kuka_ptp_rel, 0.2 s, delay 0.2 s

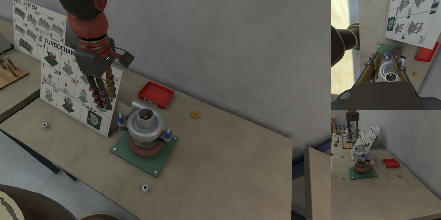R joints 19 2 46 100 1 31 -96, 463 -147 276, 1 1 -100, 97 -25 0, 36. Torso joints 412. Base. Camera 115 -308 672, 63 -4 -78, 5 -99 9

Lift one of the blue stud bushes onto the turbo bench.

PTP_REL {A1 0.31, A2 2.78, A3 1.66, A4 -1.32, A5 0.30, A6 -3.30, A7 -0.52}
